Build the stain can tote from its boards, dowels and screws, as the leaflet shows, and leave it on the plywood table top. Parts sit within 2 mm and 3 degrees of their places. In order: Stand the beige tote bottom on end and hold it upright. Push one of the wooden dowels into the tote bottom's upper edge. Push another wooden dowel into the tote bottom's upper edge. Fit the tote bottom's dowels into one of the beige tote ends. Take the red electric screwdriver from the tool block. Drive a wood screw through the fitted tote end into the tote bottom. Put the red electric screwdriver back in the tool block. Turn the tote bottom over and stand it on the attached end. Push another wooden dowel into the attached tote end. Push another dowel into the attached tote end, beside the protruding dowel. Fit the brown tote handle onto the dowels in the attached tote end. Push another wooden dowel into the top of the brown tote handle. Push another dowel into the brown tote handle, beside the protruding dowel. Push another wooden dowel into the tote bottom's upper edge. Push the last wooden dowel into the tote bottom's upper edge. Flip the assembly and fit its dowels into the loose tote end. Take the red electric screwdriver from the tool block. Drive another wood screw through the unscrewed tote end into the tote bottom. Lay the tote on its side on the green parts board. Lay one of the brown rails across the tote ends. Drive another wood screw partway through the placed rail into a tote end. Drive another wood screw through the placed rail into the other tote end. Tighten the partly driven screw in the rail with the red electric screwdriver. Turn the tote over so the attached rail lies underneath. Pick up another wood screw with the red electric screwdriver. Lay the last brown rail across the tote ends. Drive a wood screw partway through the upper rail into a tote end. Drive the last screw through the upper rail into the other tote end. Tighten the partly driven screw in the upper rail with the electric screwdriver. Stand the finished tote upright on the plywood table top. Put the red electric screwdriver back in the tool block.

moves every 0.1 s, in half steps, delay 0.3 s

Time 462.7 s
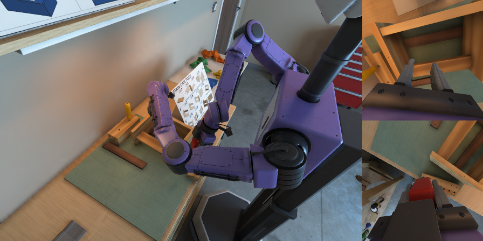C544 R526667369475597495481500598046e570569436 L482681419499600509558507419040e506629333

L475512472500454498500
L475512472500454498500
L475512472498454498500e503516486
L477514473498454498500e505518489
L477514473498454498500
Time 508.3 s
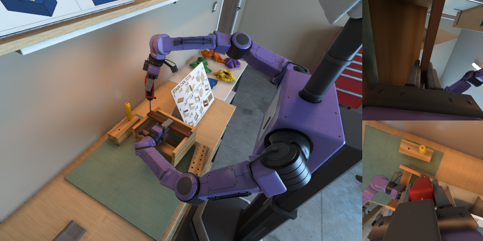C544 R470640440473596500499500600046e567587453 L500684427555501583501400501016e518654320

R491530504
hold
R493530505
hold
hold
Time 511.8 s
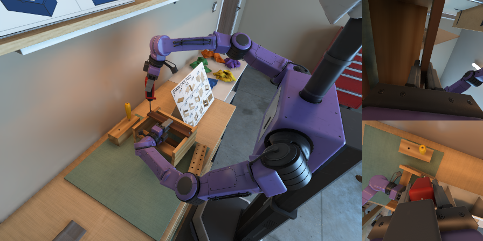C544 R470641440473596500499500600046e567587453 L500684427555501583501400501016e518654320

R491532504
hold
hold
hold
hold
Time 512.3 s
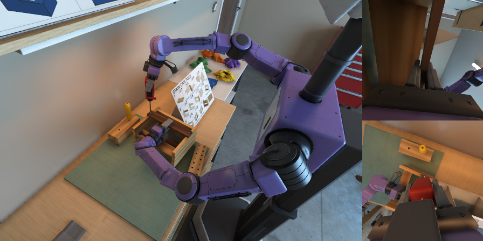C544 R470641440473596500499500600046e567587453 L500684427555501583501400501016e518654320

hold
hold
hold
hold
hold
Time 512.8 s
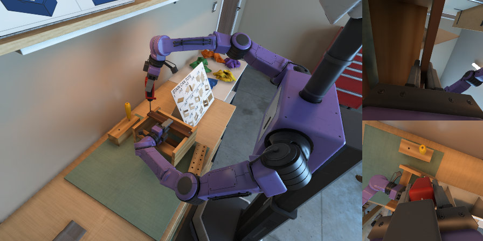C544 R470641440473596500499500600046e567587453 L500684427556501583501400501016e518654320

hold
hold
hold
hold
hold
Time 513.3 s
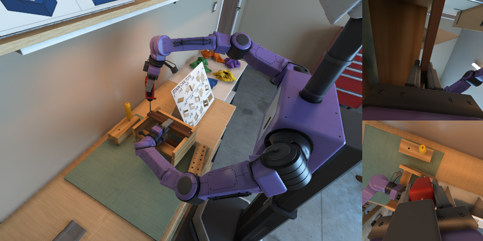C544 R470641440473596500499500600046e567587453 L500684427556501583501400501016e518654320

hold
R498488500e503494503 L495510503
R510446492 L496510501
R539430472 L498510502
R574434453498500500500 L500510500
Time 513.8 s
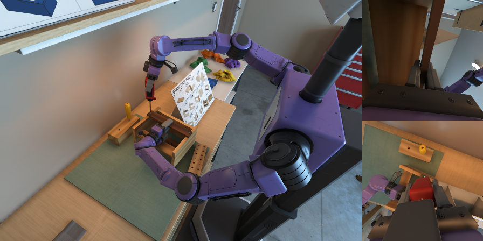C544 R470641440473596500499500600046e567587453 L500684427556501583501400501016e518654320

R599466438e565434557
R608484435498498500500e568440554
R611494432e562450542
R611496430e559450529
R611498430498498498500e555454520
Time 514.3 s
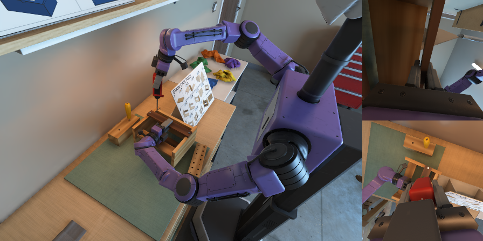C544 R482631432472596500501500600046e575576459 L500684427556501583501400501016e518655319

R609498430e551456511
R607500429500498498500e544458503
R604502428e538462496
R587514437
R566526451
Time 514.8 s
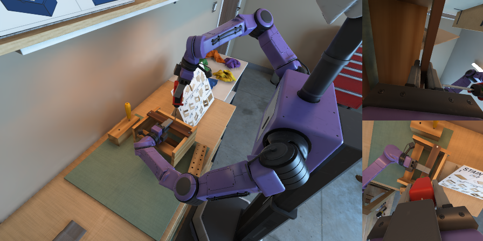C544 R506631417472596499500501600046e588566466 L500684427556501583501400501016e518654319

R539526470
R517514487500498498500
hold
hold
hold
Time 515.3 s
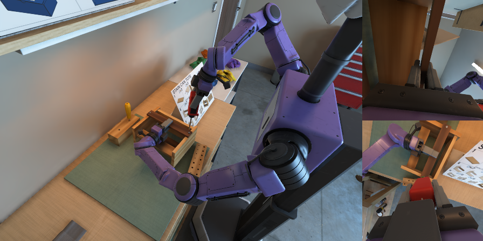C544 R522634406473596500499500600046e593560465 L500684427556501583501400501016e518654319

R498510500
R498520498
R498526498
R498520500
R498514502
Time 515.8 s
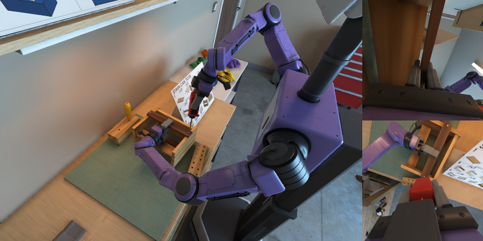C544 R522635406473596500498500600046e593560465 L500684427556501583501400501016e518654319

R500510502
hold
R498510502
R498514502
R498518502e491510502 L500510500
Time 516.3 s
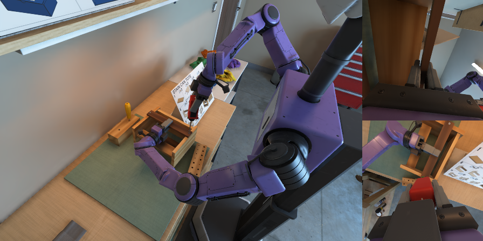C544 R522639406473596499498500600046e591561464 L500684427556501583501400501016e518654319

R498516502
R498520502
hold
hold
R497520503
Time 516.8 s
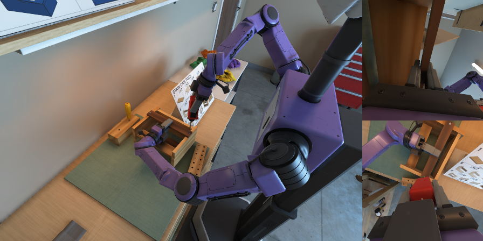C544 R522639406473596499497500600046e591562465 L500684427556501583501400501016e518654320

hold
R497520503
hold
hold
hold
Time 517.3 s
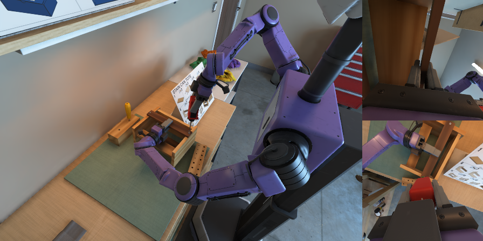C544 R522639406473596499497500600046e591562465 L500684427556501583501400501016e518654320

R497520503
R497524503 L498510500
R497526503
R497528503
R495528503
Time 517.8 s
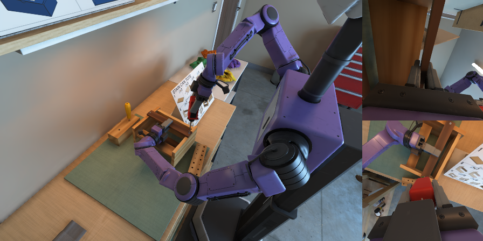C544 R522640406473596499497500600046e591562465 L500684427556501583501400501016e518654320

R495528503
R495528503
hold
R497528503
hold
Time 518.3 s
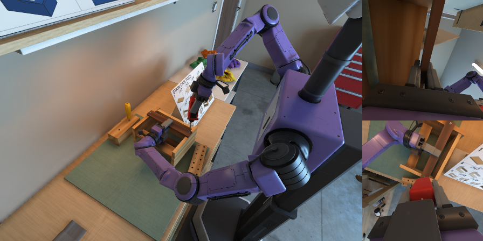C544 R522640406473596499497500600046e591562465 L500684427556501583501400501016e518654320

R495528503
R495528503
R495528503
hold
R497528503
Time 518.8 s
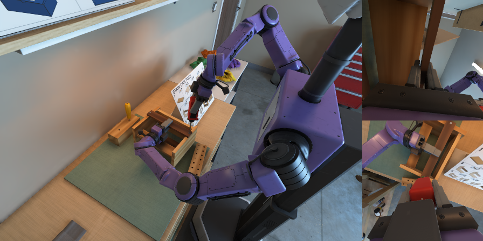C544 R522640406473596499497500600046e591562465 L500684427556501583501400501016e518654320

hold
R497528503
hold
R495528503
hold
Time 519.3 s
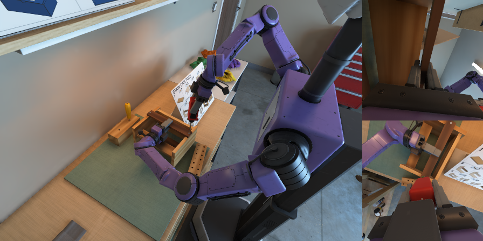C544 R522641406473596499497500600046e590562465 L500684427556501583501400501016e518654320

hold
hold
R497528503
hold
R497530503
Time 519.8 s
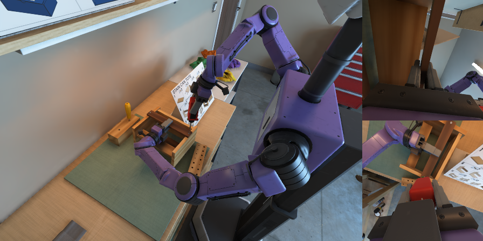C544 R522641406473596499497500600046e590562465 L500684427556501583501400501016e518654320

hold
hold
hold
R495530505
hold
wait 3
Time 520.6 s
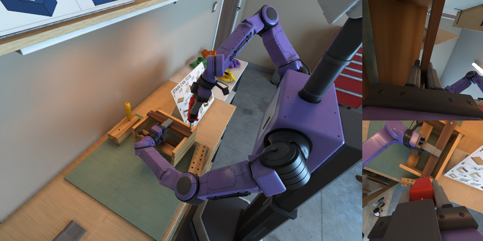C544 R522641406473596499496500600046e590562465 L500684427556501583501400501016e518654320

R495532503
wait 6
R497516503 L500506502
R497496503 L500500502
R497466503e512490501
R499434504e520482500 L500500500
R503404513500506500500e534474503
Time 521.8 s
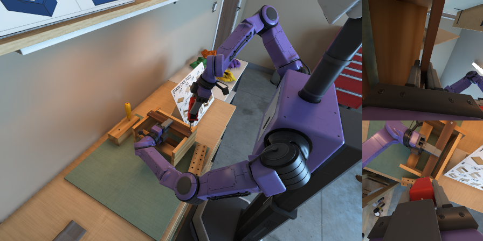C544 R522641406473596499496500600046e590562465 L500684427556501583501400501016e518654320

R508400530500508500500e545474510
R515416565500514500500e558482527
R518438598500518500500e568496545
R524460624500520500500e576508557
R528474635500520500500e577518560
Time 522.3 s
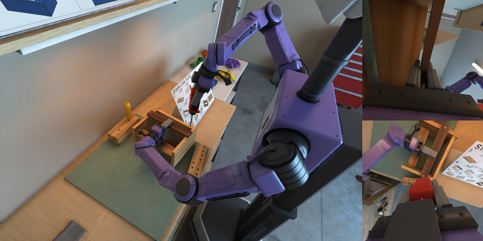C544 R522628408474597500501500600046e595559465 L500684427556501583501400501016e518655319

R529482637500518500500e577524558
R528488637500518500500e572530553 L502500500500500500500
R528490637502518500500e570534546
R528492637502518500500e565538541
R527492639502518500500e562538536
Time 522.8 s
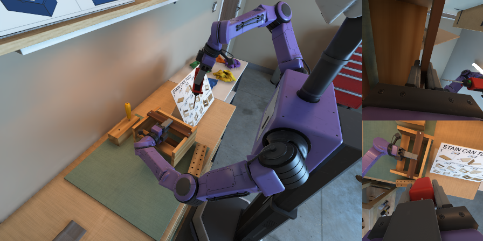C544 R526619433474596503514501599046e611560477 L500684427556501583501400501016e518654319

R527492639500520500500e556538533
R529494639500520498500e551538528
R529496637500520498500e546538524
R529498637502518498500
R528496635502520500500
